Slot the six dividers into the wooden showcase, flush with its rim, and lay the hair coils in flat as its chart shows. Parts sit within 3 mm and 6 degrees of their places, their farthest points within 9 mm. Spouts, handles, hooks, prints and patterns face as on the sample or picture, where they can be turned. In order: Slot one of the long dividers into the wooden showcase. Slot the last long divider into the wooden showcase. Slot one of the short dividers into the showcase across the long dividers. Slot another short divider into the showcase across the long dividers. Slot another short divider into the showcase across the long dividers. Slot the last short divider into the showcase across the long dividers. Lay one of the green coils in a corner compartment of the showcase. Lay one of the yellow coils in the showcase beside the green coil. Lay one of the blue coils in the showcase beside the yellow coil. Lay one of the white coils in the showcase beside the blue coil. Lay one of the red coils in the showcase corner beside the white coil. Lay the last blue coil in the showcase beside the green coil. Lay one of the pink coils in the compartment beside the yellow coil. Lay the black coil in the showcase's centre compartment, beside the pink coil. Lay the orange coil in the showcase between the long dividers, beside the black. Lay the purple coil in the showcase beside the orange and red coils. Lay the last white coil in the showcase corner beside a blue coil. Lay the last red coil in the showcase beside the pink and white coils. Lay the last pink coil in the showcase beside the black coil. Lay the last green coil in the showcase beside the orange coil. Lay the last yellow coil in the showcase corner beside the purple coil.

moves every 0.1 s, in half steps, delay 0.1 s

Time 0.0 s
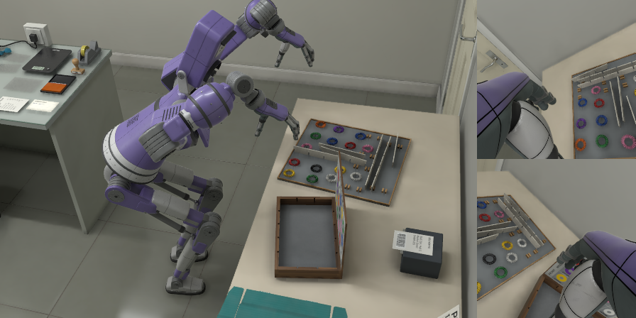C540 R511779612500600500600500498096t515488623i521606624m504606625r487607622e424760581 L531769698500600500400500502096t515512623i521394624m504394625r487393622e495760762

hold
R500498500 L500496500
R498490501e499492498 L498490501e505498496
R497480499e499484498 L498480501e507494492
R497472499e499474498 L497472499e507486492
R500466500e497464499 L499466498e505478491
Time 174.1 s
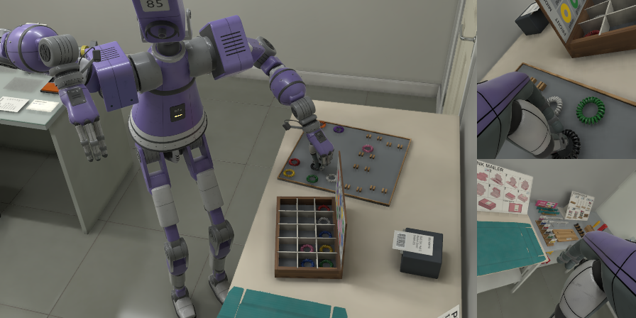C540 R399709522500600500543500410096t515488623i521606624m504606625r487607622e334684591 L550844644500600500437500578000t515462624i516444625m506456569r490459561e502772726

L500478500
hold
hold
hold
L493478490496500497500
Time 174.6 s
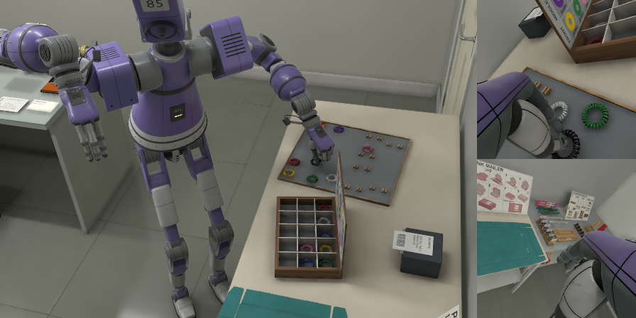C540 R399709522500600500543500410096t515488623i521606624m504606625r487607622e334684591 L550840645500600500437500578000t515462624i516444625m506456569r490459561e502770727

L482456477490500494500
L465456455485498492500
L449470432484498490500
L441486415481500489500
L444496409480500487500
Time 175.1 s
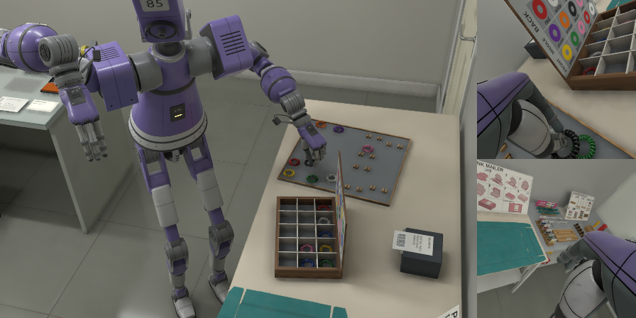C540 R399709522500600500543500410096t515488623i521606624m504606625r487607622e334684591 L542831633507599489437512577000t515462624i516444625m506456569r490459561e495776726

L451500404481500489500
L460500399482500491500
L469500395485500492500
L475500394487500491500
L483500393487500491500
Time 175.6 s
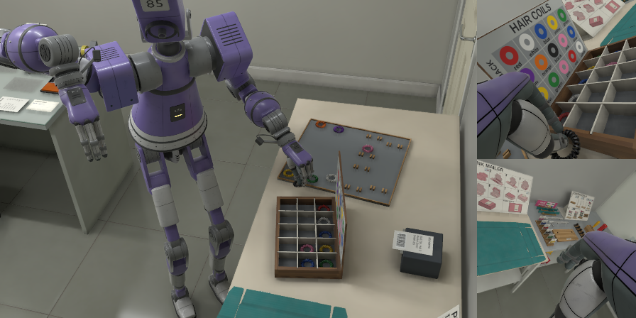C540 R399709522500600500543500410096t515488623i521606624m504606625r487607622e334684591 L531831607515595474439530573000t515462624i516444625m506456569r490459561e482796709

L490502393488500493500e496544411
L500502395492500497500e525534414
L511500395e537528406
L519500397e537520402
L523502402e542510408
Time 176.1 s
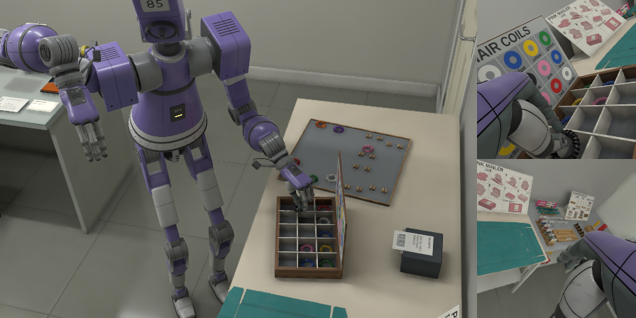C540 R399709522500600500543500410096t515488623i521606624m504606625r487607622e334684591 L530831578519593468440537571000t515462624i516444625m506456569r490459561e483808685

L520512423e541502433
L516520446e526500454
L508516471e510500475
Le501500493
hold
